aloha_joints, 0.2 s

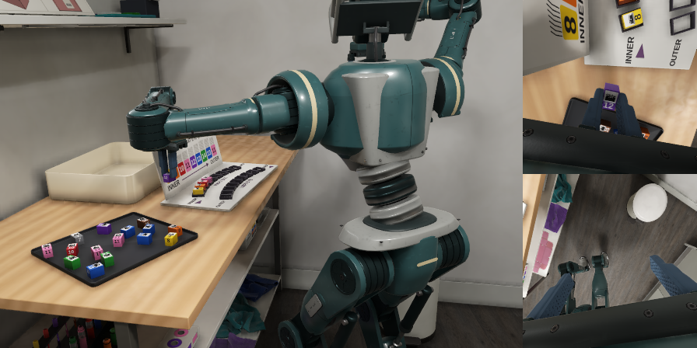R joints -21 137 33 98 -47 88 -150, 416 -296 1136, 0 0 -100, 0 -100 0, 110. L joints 72 85 -68 110 90 -94 -32, 376 426 935, 0 0 -100, -84 -54 0, 19. Torso joints 354. Base. Camera -886 775 1314, 85 -43 -29, -46 -89 -4
[1.253, 1.479, -1.191, 1.926, 1.566, -1.639, -0.556, 0.18, -0.360, 2.391, 0.582, 1.715, -0.815, 1.529, -2.622, 1.00, 0.354, 0.000, 0.000, 0.000]

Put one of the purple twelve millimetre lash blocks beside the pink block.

[1.336, 1.301, -1.233, 1.924, 1.549, -1.695, 0.058, 0.14, -0.359, 2.392, 0.584, 1.711, -0.813, 1.533, -2.624, 1.00, 0.352, 0.000, 0.000, 0.000]
